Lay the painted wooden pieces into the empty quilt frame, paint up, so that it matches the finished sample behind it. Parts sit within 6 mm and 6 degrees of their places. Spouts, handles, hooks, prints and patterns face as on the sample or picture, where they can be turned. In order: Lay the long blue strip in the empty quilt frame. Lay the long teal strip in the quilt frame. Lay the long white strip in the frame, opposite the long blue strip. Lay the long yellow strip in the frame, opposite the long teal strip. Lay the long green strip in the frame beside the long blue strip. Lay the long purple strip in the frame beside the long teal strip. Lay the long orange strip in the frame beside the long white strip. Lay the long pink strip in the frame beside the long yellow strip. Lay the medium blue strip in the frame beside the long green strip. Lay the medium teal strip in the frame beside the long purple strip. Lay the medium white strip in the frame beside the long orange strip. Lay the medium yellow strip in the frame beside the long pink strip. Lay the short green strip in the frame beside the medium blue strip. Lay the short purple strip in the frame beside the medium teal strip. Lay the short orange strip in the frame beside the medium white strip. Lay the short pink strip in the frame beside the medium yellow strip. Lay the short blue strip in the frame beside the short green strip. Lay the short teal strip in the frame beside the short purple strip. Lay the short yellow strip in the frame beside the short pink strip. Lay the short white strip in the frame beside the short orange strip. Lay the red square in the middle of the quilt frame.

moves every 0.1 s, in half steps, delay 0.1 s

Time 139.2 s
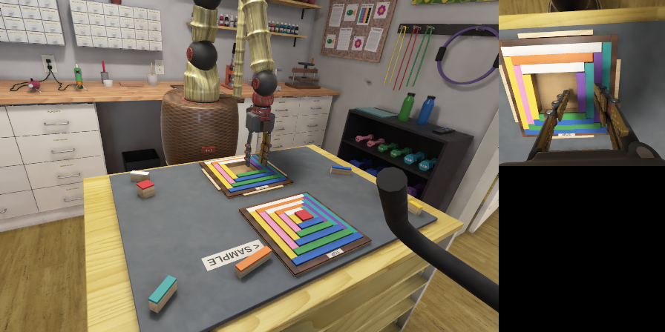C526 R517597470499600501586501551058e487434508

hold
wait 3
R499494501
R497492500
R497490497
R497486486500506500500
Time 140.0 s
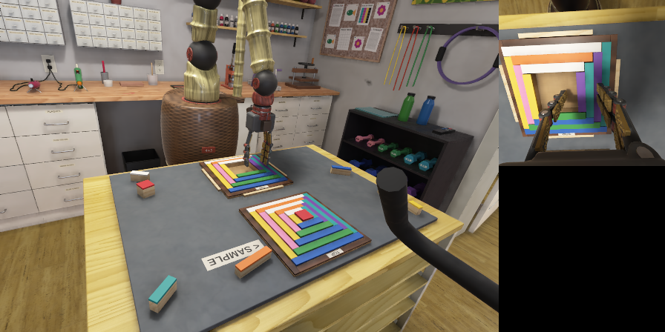C526 R517597470499600501586501550065e487434509

R498482468500512500500
R497480439500520500500
R497484410499530499500
R497490387500538500500
R496496373500542500500
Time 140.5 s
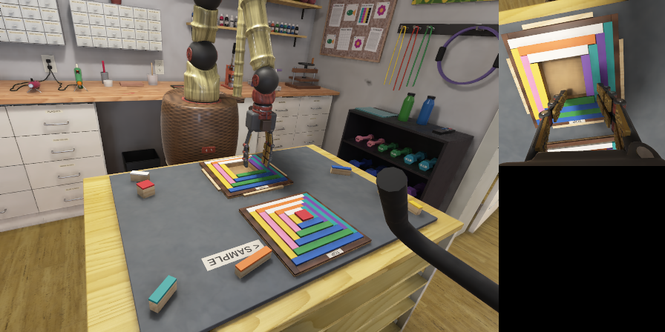C526 R516593458499600501593500538065e485435504

R496498367499546501500
R494496366497546500500
R494496366497546500500
R494496366497546500500
R496496364497546500500
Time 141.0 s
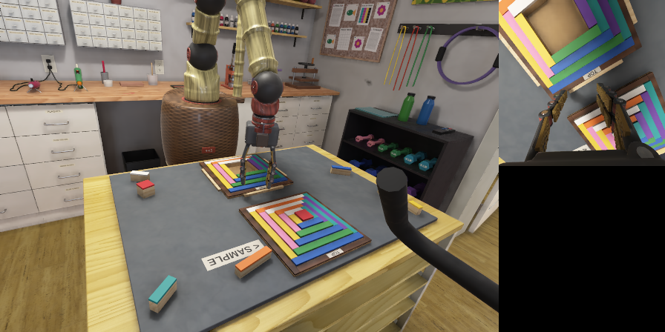C526 R516593423499600502600501498065e485446485

R496496364499544499500
R497498366499544499500
R496498367497546500500
R497498368496546499500
R496498373496544499500
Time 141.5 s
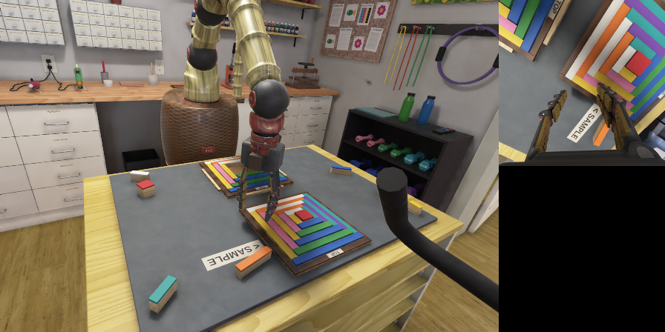C526 R516594386499600503590502457065e484464466

R496500384497538500500
R495502400497532500500
R499502425496526499500
R499500455496518499500
R499496480497508500500
